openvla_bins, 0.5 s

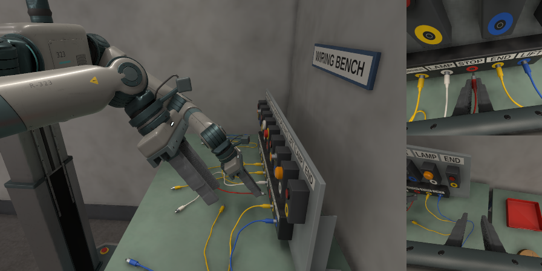R 15 108 485, 59 76 25, -11 39 -92, 34. L 191 199 880, 61 76 24, -11 38 -92, 13. Base. Camera 607, -3 -92 -38

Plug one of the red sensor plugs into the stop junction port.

128 128 128 128 128 128 68 146 128 126 128 128 128 0 128 128 128
